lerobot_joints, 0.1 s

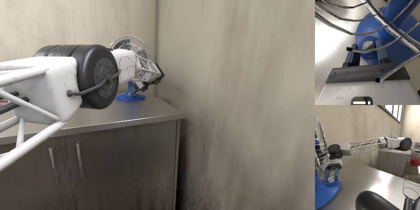R joints -53 64 7 26 53 82 -93, 664 1114 977, -60 52 -61, 66 75 0, 44. Camera 424 142 1163, 38 89 -27, 92 -39 1
{"j1.pos": -53.4, "j2.pos": 64.4, "j3.pos": 7.4, "j4.pos": 25.9, "j5.pos": 52.8, "j6.pos": 81.8, "j7.pos": -93.4, "grip.pos": 47}

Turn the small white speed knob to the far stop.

{"j1.pos": -53.9, "j2.pos": 65.4, "j3.pos": 7.0, "j4.pos": 25.1, "j5.pos": 53.5, "j6.pos": 81.8, "j7.pos": -93.3, "grip.pos": 47}
